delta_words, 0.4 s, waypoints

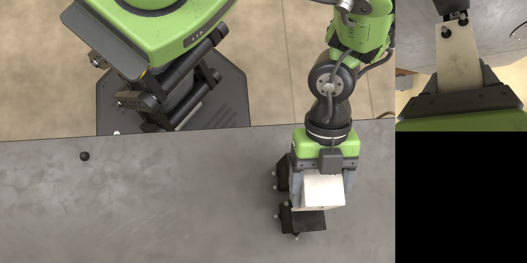R 195 798 75, 2 71 -71, 100 0 3, 67. Camera 1037, -1 97 23, 100 1 0

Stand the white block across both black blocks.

R right 9 up 1 away 2 tipaway 0 close 10
